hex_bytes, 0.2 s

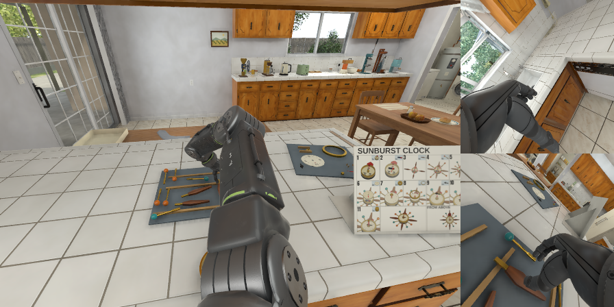R -30 509 654, 0 100 0, 99 0 16, 37, tips 13 15 104, 20 64 106, 6 64 105, -8 34 56, -18 33 50. L -484 182 -350, 0 100 0, 98 0 -22, 81, tips 13 10 103, 18 -89 104, 3 -90 105, -11 -90 102, -24 -88 86. Base. Head -77 30. Camera 572, 0 50 87, 100 0 0

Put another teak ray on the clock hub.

7F47AD8F180080080089E8008008008008008008008008008008008008008008007FF7FA802800800800000800800800800800800800800800800800800800800800800800800800800
